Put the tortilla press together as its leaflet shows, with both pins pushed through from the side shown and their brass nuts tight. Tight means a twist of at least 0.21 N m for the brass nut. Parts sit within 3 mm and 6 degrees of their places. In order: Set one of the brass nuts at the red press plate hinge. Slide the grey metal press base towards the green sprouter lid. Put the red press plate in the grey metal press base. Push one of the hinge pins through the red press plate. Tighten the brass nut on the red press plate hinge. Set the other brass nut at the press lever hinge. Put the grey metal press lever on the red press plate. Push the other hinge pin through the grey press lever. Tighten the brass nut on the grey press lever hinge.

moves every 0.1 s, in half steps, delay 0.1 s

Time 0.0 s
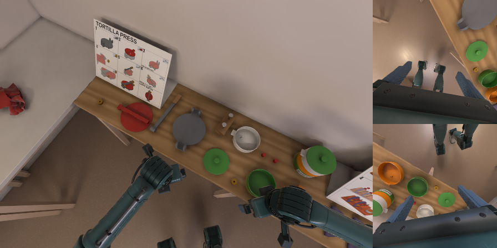C569 R559668246500600501403500474110e625632214 L483672263500600500597500524110e438629204

hold
B501501500
B502503499
B504506498
B507509497
B509512497
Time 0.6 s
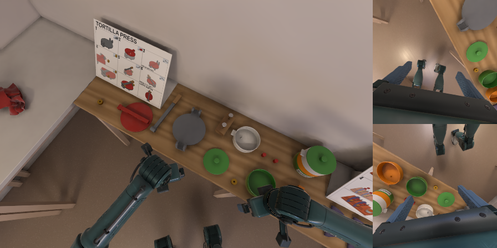C569 R558668246500600501403500475110e623632214 L482672264500600500597500524110e436629205

B512514496
B514517495
B516520494
B517523493
B519525492
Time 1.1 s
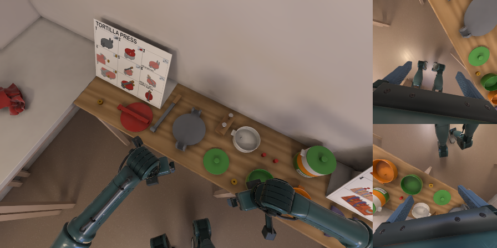C569 R549668250500600501403500476110e615632216 L474672270500600500597500522110e428629211

B521527492
B523529491
B525531491
B526533490
B528535490
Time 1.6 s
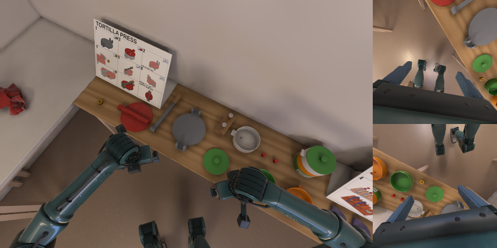C569 R534668257500600501402500480110e600632221 L460672279500600500598500519110e413629221

B529536489
B529537489
B530538488
B531539488
B532540488
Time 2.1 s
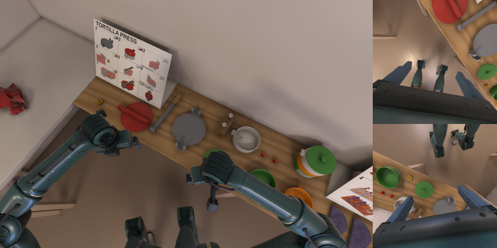C569 R516668266500600501401500484110e580632228 L442672291500600500599500515110e393629236

B531540488
B532540488
B532540488
B532540488
B531539488
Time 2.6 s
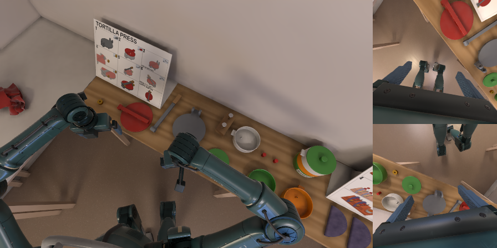C569 R496668278500600501401500488110e559632236 L424672306500600500599500511110e372629253

B530538489
B530538489
B529537489
B528536489
B527534489
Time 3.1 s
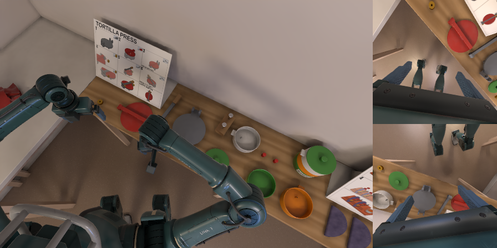C569 R478668290500600501400500492110e539632245 L407672321500600500600500506110e353629270

B525532490
B524530491
B522528492
B520526492
B519524493
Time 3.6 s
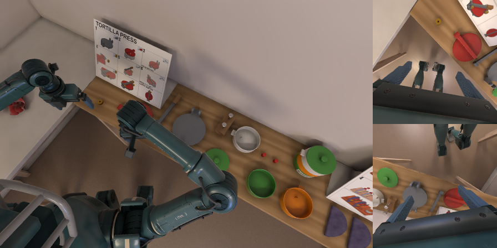C569 R464668299500600501400500496110e522632253 L394672333500600500600500503110e338629284

B517521494
B515518495
B512516495
B510514496
B508511497
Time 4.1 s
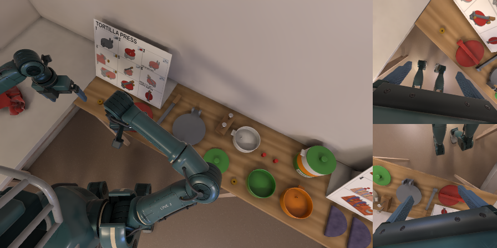C569 R455668306500600501400500498110e512632259 L386672341500600500600500501110e328629294

B506507497
B504504498
hold
hold
hold
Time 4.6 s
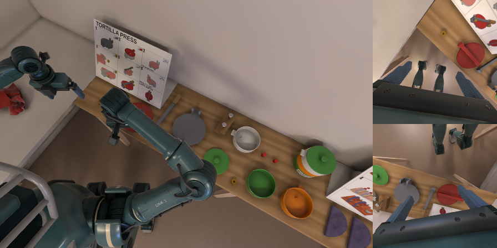C569 R453668308500600501400500499110e509632261 L384672343500600500600500500110e325629297

hold
hold
R496502501498508500460e500504510 L500488500
R491506504496518501460e498508520 L500474500
R486512509489534502460e489500522 L500458500
R479516512485546503460e483490521 L500450498
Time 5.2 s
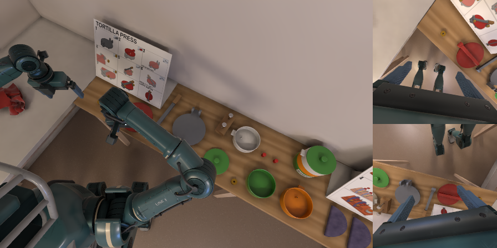C569 R452669308500600499400500505101e509632263 L384670343500600500600500500110e326628297

R472518514485556505460e481486520 L500452498
R470520516484562507461e481488518 L500466500
R469520518484564509500 L500484500
R469520518486564509500e497512522
R467520519487564511500
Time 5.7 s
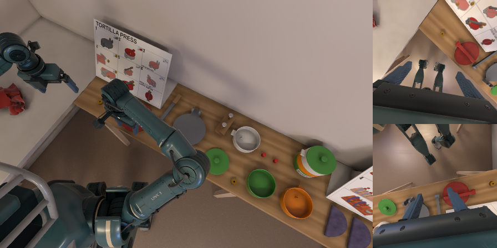C569 R445673312491599487415499553056e504630268 L384660343500600500600500500110e330625295

R467520519489564514500
R466520521490564516500
R466518521490562516500e513522505
R466518523494564517500
R468520525496564518500
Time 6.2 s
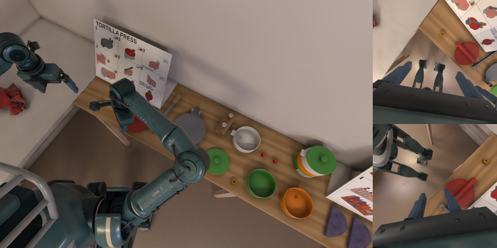C569 R436679317470595487460500591044e505634271 L384660343500600500600500500110e330625295

R468518525498564518500
R468518525500564518500e518520492
R469518528502564519500e517518489
R471518528504564519500e514518491
R471518530506564518500e510508492
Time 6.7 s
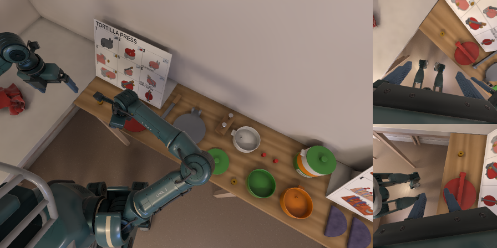C569 R427684324453588509517500598044e509638269 L384660343500600500600500500110e330625295

R473518529509564516500e502502498
R475518529511564515500e495496505
R475518529511564513500e488494516
R477516528513562513500e478486524
R479516528514560511500e469486538
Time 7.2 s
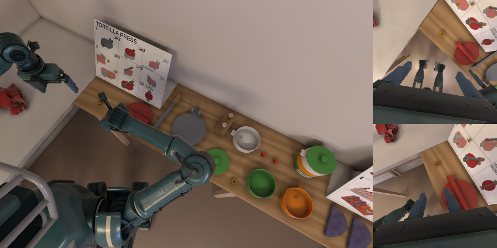C569 R420689332456579543569499572044e509639270 L384660343500600500600500500110e330625295

R482516527514562509500e452478550
R481516529517564508500
R481514529519564506500
R484514527521566505500
R484514525522566503500e372472567
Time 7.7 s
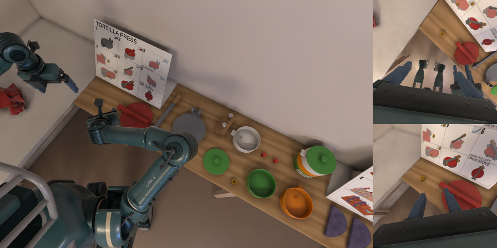C569 R415693339483568572597499524044e494632284 L384660343500600500600500500110e330625295

R484516523520564501500e363480559
R487516522519564498500e361496550
R487518520517566496500e363512545
R486518517518564492500e361518532
R482518516517562489500e366528523
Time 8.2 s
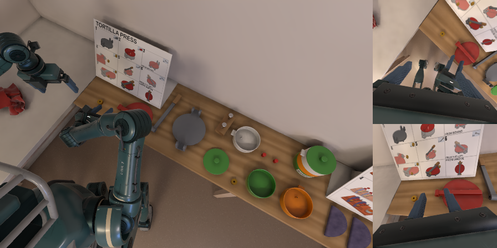C569 R411697345530553579594499465044e459629299 L384660343500600500600500500110e330625295

R470524522514554491500e379546520
R458534529510544492500
R441546542507530495500e403584519
R427556551505516497500e411594514
R428558553502506498500e426596508
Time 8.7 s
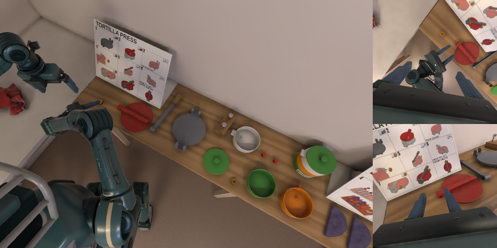C569 R401705352566542562569500427044e427644304 L384660343500600500600500500110e330625295

R437556553e445600506
R460550542e472586506
R483542531e493562505
R497532522e505542505
R505520513e511524507
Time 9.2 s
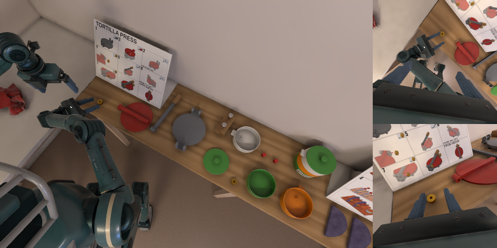C569 R388719364569541560566500425044e414667306 L384660343500600500600500500110e330625295

R505508507e513512505
R503504503e505506503
hold
hold
hold
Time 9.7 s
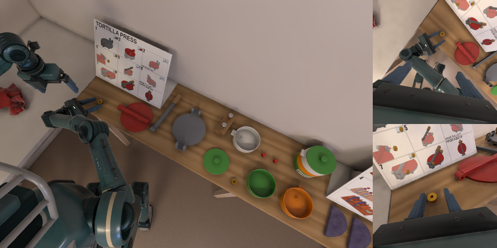C569 R389722365568541561566500425044e415671307 L384660343500600500600500500110e330625295

R497502505497500503500
R495508511494500507500
R497514514494500507500
R499518514494500507500
R503518513
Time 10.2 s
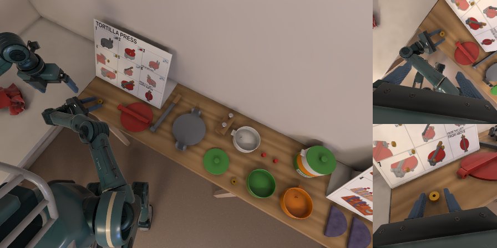C569 R388724368567545559566500425044e415672307 L384660343500600500600500500110e330625295

R504516509
R503512505
hold
R502500500
R502500500500500500460
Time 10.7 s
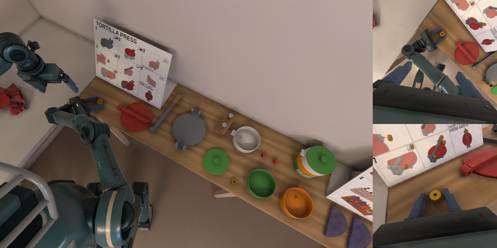C569 R389727369566547559566500425044e415674307 L384660343500600500600500500110e330625295

R500500500500500500460
R500500500500500500460
R500500500500500500466
hold
hold
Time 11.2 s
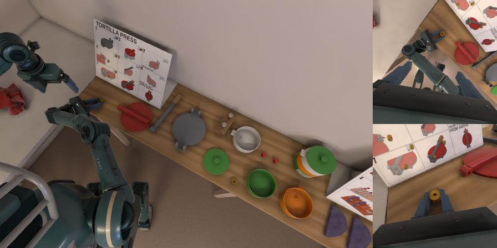C569 R389727370566547559566500425025e416674307 L384660343500600500600500500110e330625295

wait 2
R500494500
R500486500
R500472500
R500460500
R500442500
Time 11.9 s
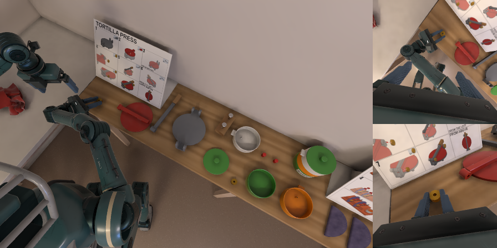C569 R389723369566547559566500425025e416672307 L384660343500600500600500500110e330625295

R500430500
R500426500
R502432500
R500444502
R500462500
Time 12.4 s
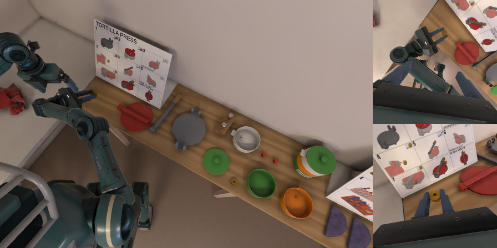C569 R389705369566547559567500425025e418662307 L384660343500600500600500500110e330625295

R500482500
hold
hold
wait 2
B500498498
B500495496
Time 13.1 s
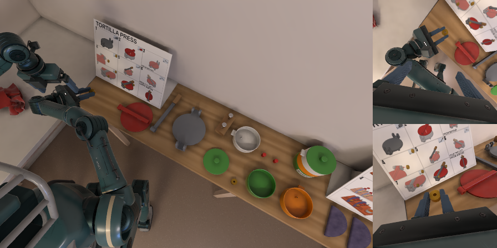C569 R389702369566547559566500425025e419659307 L384660343500600500600500500110e330625295

B499491493
B499487489
B499483486
B499479483
B498476481
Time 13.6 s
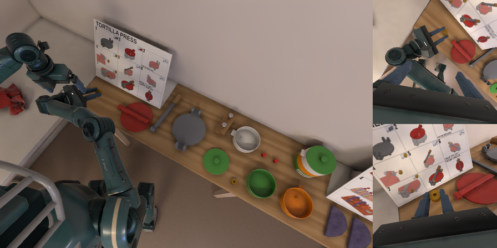C569 R399702369568547557564500423025e427659305 L393660343500600500600500497110e337625297

B498474478
B498471476
B497469474
L502500500 B497466472
B497464470
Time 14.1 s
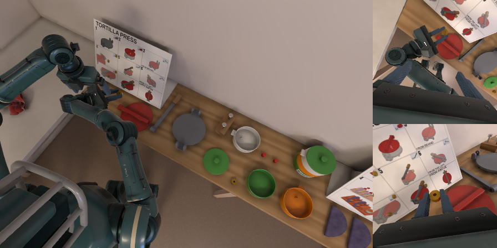C569 R425702367572547551558500418025e448659301 L417660341500600500599500489110e358625300

B497463469
B497462468
B497461467
B497460467
B496460467
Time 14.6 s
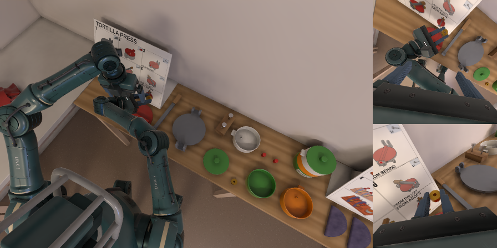C569 R461702360578547542548500412025e476659292 L451660336500600500597500477110e387625301

B496461468
B497462468
B497463469
B497464470
B497466472
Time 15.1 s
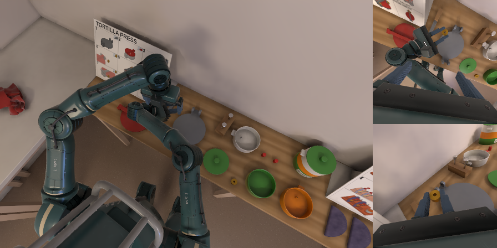C569 R498702349582547533537500407025e504659279 L484660326500600500594500466110e417625299

B498468473
B498471475
B498474478
B498476481
B499480484
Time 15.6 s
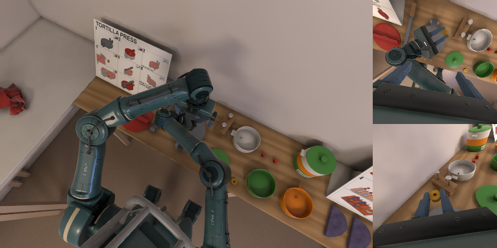C569 R526702336585547525528500404025e526659267 L510660315499600500590500457110e440625295

B499483486
B499487489
B499491492
B500495495
hold
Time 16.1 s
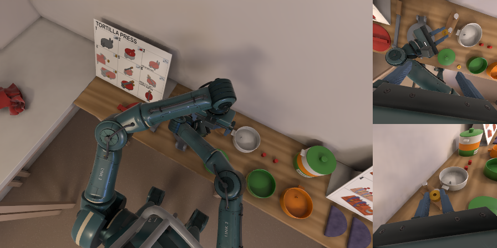C569 R539702329586547521523500403025e536659260 L523660308499600500588501453110e452625292

hold
hold
hold
hold
R502500490 L497500514500498500480
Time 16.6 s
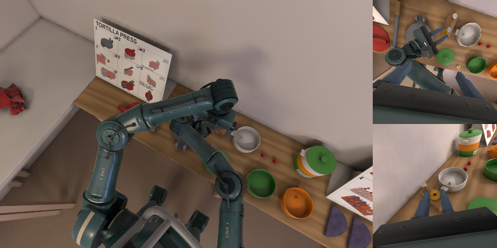C569 R540702329586547520523500403025e536659259 L523660308500600500588500452110e453625292

R504500481 L493502531500494500500
R508500463 L487512557500492500500
R512500447 L481526574500488500500
R515498434e546460480 L479544583500486500500
R517498424e535442473 L481560584500486500500
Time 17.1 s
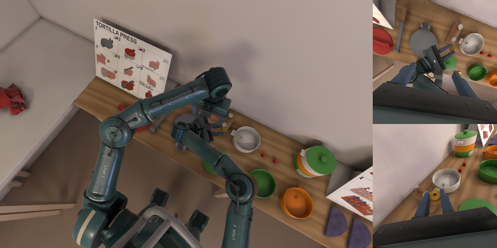C569 R542702320586547521523500403025e544655257 L520663321500600500591500459090e453629294

R518498428e521438472 L482574578500488500500
R517500436e510442474 L482584572500490500500
R510500455e504460481 L482592568502490500500
R507500471 L486594562502490500500
L487602557502490500500
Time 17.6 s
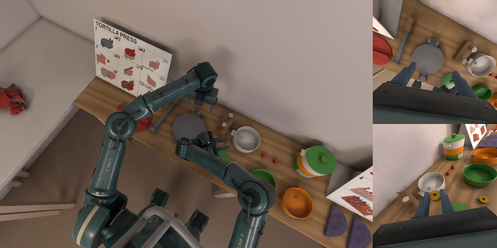C569 R546702304586547521523500403025e549641251 L515685341499600500595500469090e451639302

R501500496 L488600551500492498500e497546522
L488600544500494498500e500544518
L492590537502494500500
L495574523
L499554512500498500500
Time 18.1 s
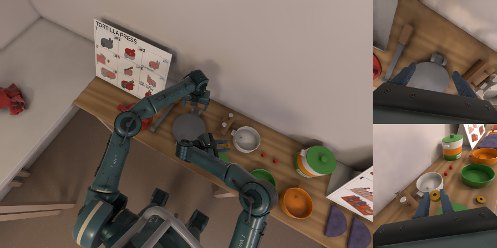C569 R546702303586547520523500403025e550641250 L513710352500600500597500475090e452652308

L499534504
L500520502
L500506500
L500502500
hold
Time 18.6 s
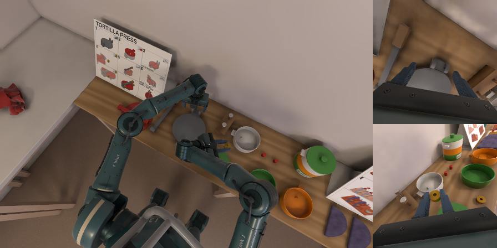C569 R546702303586547520523500403025e550641250 L513717353500600500597500475090e452657309

hold
L497506497
L495516495
L495532495
L497542495
L497542493
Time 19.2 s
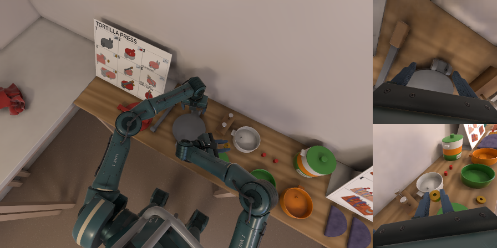C569 R546702303586547520523500403025e550641250 L512722352500600500597500475090e450658310

L499536496e496508501
L497526493
L498514489
L498506483
L496502481
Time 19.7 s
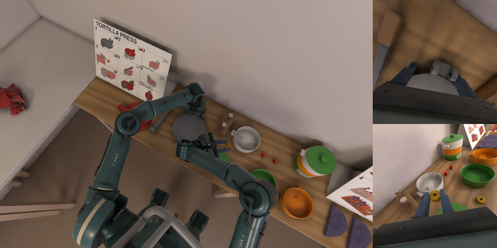C569 R546702303586547520523500403025e550641250 L511729350500600500597500475090e449660311

L497500477
L500500473
L503500462
L504500456
L503500449
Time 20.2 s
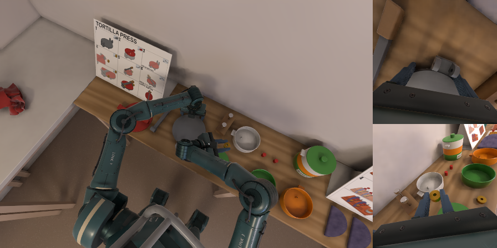C569 R546702303586547520523500403025e550641250 L511729347500600502597500476092e445658311

L503500449
L504500454
L504500456
L505500462
L505500468
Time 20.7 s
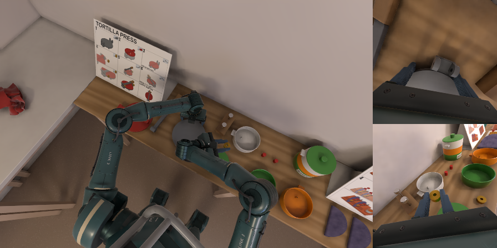C569 R546702303586547520523500403025e550641250 L511729340500600503597500475092e442656311

Le505494497
hold
hold
hold
hold
L505494487
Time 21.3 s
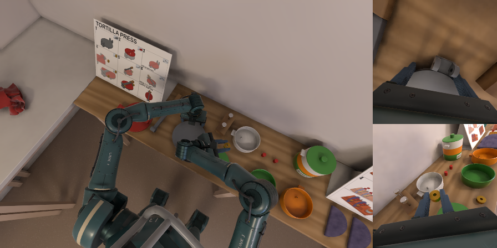C569 R546702303586547520523500403025e550641250 L511729338500600502597500475091e442655311

L505484489
L505466495
L506448501
L505440507
L497446512498502500460
